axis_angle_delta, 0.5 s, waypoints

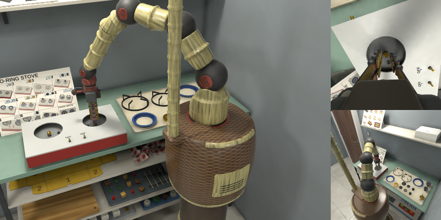R 516 399 89, -1 0 -100, -98 22 0, 25. Base. Camera -943 639 1079, 76 -34 -55, -40 -92 1

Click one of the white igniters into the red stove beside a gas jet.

position: 0.2 -6.8 3.2; rotation: -0.08 -0.12 0.99 2.3; gripper: 2.0
base: 0.0 0.0 0.0
